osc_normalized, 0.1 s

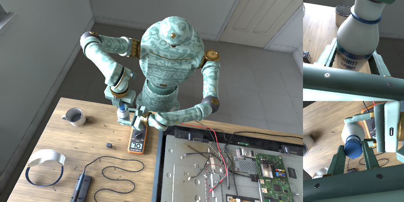R 576 -199 265, -1 -2 -100, 16 99 -2, 32. L 573 -204 158, -15 -91 -38, -99 17 -1, 57. Camera 894 -74 878, -51 0 -86, -13 99 8

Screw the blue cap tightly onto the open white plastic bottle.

[0.001, 0.000, -0.013, 0.000, 0.001, -0.082, 0.55, 0.000, 0.000, 0.000, 0.000, 0.000, 0.000, 0.13]
